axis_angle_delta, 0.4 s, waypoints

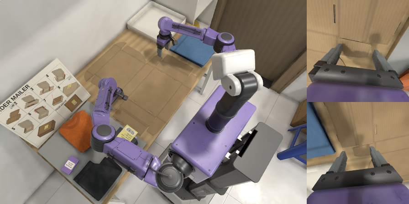R 580 -377 861, -1 6 -100, -5 100 6, 71. L 590 64 788, 1 -7 -100, -7 100 -7, 94. Base. Camera 50 340 1867, 30 -34 -89, -77 -64 -1

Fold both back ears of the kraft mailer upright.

right position: 3.6 -0.2 -7.9; rotation: 0.50 -0.43 0.75 0.8
left position: 0.0 0.0 -0.7
base: 0.0 0.0 0.0
